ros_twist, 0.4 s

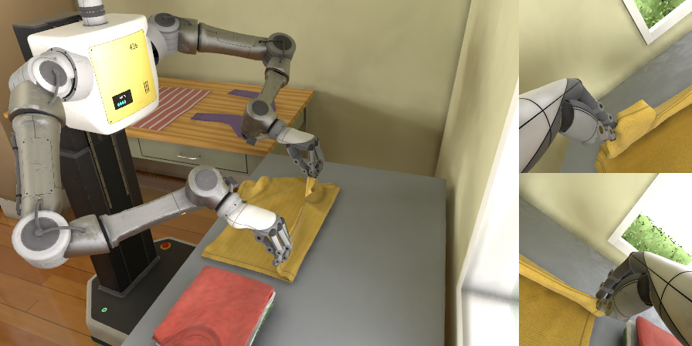R 681 -221 63, 32 0 -95, 95 1 32, 0, tips 18 46 133, 25 59 135, 6 58 135, -11 54 131. L 654 96 91, 37 0 -93, -93 0 -37, 0, tips 17 -40 136, 25 -54 136, 6 -54 137, -11 -51 132. Base. Camera 964 -834 700, -39 76 -53, 90 43 -5

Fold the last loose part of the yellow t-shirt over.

right_twist: {linear: {x: -0.030, y: 0.000, z: -0.031}, angular: {x: 0.00, y: -0.16, z: 0.00}}
right_gripper: {position: 0.000}
right_thumb: {thumb_x: 0.000, thumb_y: 0.000, thumb_z: 0.000}
right_index: {index_x: 0.000, index_y: 0.000, index_z: 0.000}
right_middle: {middle_x: 0.000, middle_y: 0.000, middle_z: 0.000}
right_ring: {ring_x: 0.000, ring_y: 0.000, ring_z: 0.000}
left_twist: {linear: {x: -0.055, y: 0.000, z: -0.062}, angular: {x: 0.01, y: -0.18, z: 0.00}}
left_gripper: {position: 0.000}
left_thumb: {thumb_x: 0.000, thumb_y: 0.000, thumb_z: 0.002}
left_index: {index_x: 0.000, index_y: 0.000, index_z: 0.000}
left_middle: {middle_x: 0.000, middle_y: 0.000, middle_z: 0.000}
left_ring: {ring_x: 0.000, ring_y: 0.000, ring_z: 0.000}
cmd_vel: {linear: {x: 0.000, y: 0.000}, angular: {z: 0.000}}
